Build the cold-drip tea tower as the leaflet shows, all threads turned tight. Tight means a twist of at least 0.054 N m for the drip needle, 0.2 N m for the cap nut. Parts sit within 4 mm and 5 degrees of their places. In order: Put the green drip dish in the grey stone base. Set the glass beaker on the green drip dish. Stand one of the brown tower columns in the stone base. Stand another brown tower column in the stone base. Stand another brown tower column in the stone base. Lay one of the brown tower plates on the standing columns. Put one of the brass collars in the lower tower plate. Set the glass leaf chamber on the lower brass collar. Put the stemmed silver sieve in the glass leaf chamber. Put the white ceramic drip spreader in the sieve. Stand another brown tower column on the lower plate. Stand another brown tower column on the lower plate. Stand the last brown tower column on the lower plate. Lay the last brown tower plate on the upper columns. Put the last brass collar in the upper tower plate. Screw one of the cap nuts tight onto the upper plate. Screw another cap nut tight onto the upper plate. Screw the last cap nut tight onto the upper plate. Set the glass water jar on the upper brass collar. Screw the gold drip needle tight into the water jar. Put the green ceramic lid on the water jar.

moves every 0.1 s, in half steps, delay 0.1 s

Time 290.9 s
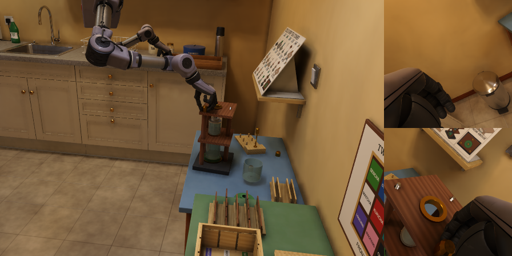C523 R519620584500600500600500508017t515532623i522565624m505562624r488541557l473538552e417559559 L461615772501600505401502483030t515476625i523430625m505431625r489460566l473463559e366598742

R504498501500604500500i499491498l500501499
R502498499500602500500t503522492r500501499
R502498499498602501500i499491497l500501499
R502498499498604501500
R504498499500606502500
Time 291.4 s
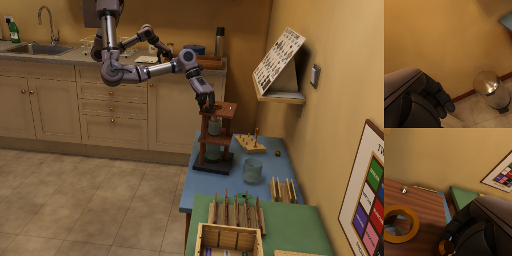C523 R519620584501600501565500424017t515530624i522564624m505561624r488543556l472540551e421588588 L461615773501600506401502483030t515476625i523430625m505431625r489460566l473463559e366598742

R502498499500600502500t502518494i500493498m500494497
R502498500499586504500t501506499i500498500m500498500
R502498499499562504500t501500500i500501500m500501500
R502498499500536502500t501500500i500501500
Rt501501499i500502500m500501499
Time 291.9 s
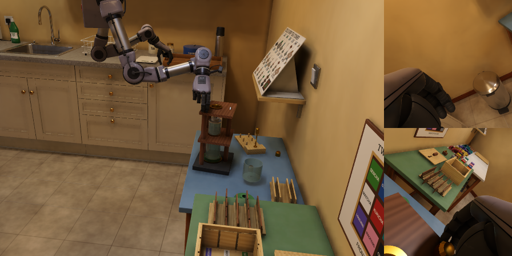C523 R519619584501600500496500400021t514527624i522564624m505562624r488543556l472540551e439592609 L461615772501600506401502483030t515476625i523430625m505431625r489460566l473463559e367598742

Rt501501499m500501500
Rt501500499i500502500m500502500
R500500500500496502500t501501500i500499500m500501500
R500500500500476502500t501502500
R500500502500452500500i500498500m500499500
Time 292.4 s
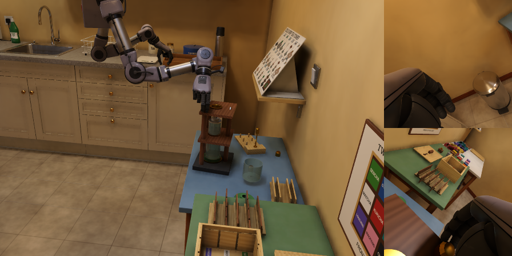C523 R520619584500600500496500400023t515526624i522566624m505564624r488543556l472540551e441592610 L461615772501600505401502483030t515476625i523430625m505431625r489460566l473463559e366598742

R498500500500426500500
R498500500500408500500
R498500500500398500500
R498500500500396500500t500502499
R500498500502398499500
